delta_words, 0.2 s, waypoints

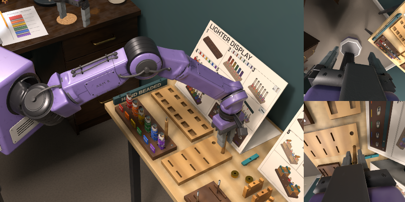R 243 1143 1006, 0 100 0, 86 0 51, 22. L -276 901 1372, 0 100 0, 86 0 -51, 94. Base. Camera 1225, 0 69 72, 100 0 0

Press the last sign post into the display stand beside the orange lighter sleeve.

R right 0 tipaway 0 close 22 L left 1 away 1 B500500500
